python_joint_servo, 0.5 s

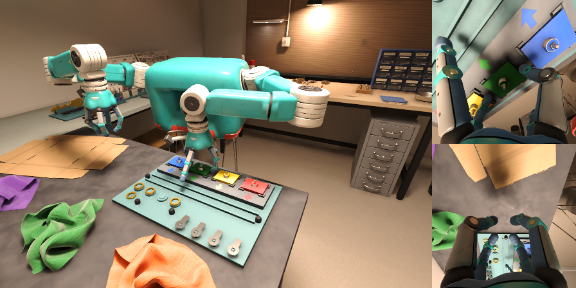R joints 97 47 -63 101 101 -101 -49, 446 -123 952, 1 -1 -100, -58 82 -1, 33, tips 0 -23 123, 23 0 123, 0 23 123, -23 0 123. L joints 81 55 -65 120 -86 93 -19, 389 170 846, -4 0 -100, -17 -99 1, 70, tips 0 41 123, 94 0 111, 0 -42 123, -88 0 116. Torso joints 311. Base. Camera 919 432 1221, -83 -33 -46, -36 93 -3
right.servo_j([1.693, 0.820, -1.096, 1.755, 1.768, -1.764, -0.862])
right.gripper.move(0.033)
right.move_thumb(0.000, -0.023, 0.123)
right.move_index(0.023, 0.000, 0.123)
right.move_middle(0.000, 0.023, 0.123)
right.move_ring(-0.023, 0.000, 0.123)
left.servo_j([1.422, 0.964, -1.127, 2.086, -1.506, 1.628, -0.323])
left.gripper.move(0.070)
left.move_thumb(0.000, 0.041, 0.123)
left.move_index(0.094, 0.000, 0.111)
left.move_middle(0.000, -0.042, 0.123)
left.move_ring(-0.088, 0.000, 0.116)
torso.move(0.311)
base.move(0.000, 0.000, 0.000)

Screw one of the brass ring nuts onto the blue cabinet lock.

right.servo_j([1.696, 0.763, -1.109, 1.699, 1.743, -1.756, -0.905])
left.servo_j([1.454, 1.030, -1.092, 2.016, -1.455, 1.650, -0.036])
left.move_index(0.096, 0.000, 0.108)
left.move_middle(0.000, -0.042, 0.124)
left.move_ring(-0.093, 0.000, 0.111)
